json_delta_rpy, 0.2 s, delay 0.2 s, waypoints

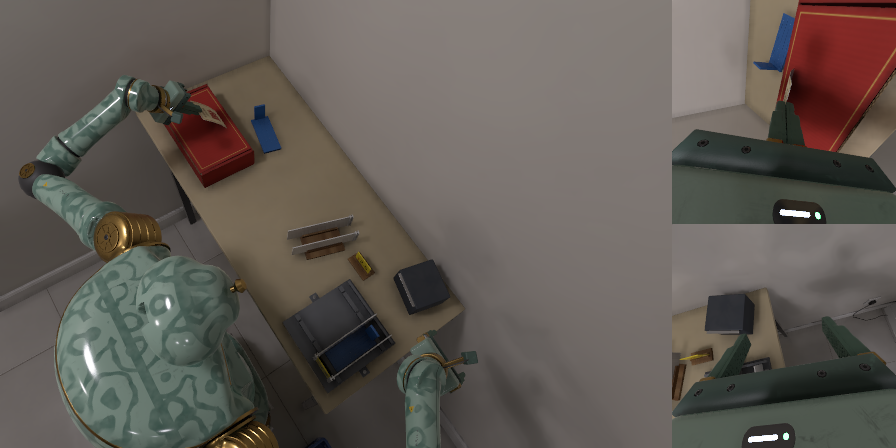R 550 -313 220, 65 -3 -76, -3 -100 1, 100. L 374 604 169, 70 2 -72, -72 -2 -70, 0. Base. Camera 126 -219 1250, 34 27 -90, 83 -54 14

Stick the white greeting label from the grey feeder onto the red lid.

{"right": {"position": {"x": -0.3, "y": -1.0, "z": -0.5}, "rotation": {"roll": -0.1, "pitch": -0.1, "yaw": -0.1}}, "left": {"position": {"x": -18.9, "y": -0.6, "z": -25.1}, "rotation": {"roll": 0.1, "pitch": -4.6, "yaw": 0.0}}, "base": {"forward": -0.3, "left": -0.4, "turn_left": 0.0}}
